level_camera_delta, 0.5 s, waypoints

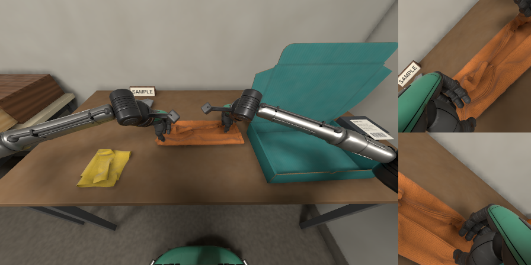R 108 375 402, 0 100 9, 1 -9 100, 23, tips 15 28 124, 21 66 125, 4 66 125, -13 67 121, -28 68 109. L -130 367 347, 0 100 0, -18 0 -98, 24, tips 15 -27 124, 21 -66 125, 4 -66 125, -13 -67 122, -27 -69 110. Base. Head 0 35. Camera 451, 0 71 70, 100 0 0

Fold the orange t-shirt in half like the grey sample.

R439488478494449498521t500489500i500510500m500511500r500510500l500510500 L425491554500568501520t500510500i500490500m500490500r500490500l500490500 B500500500
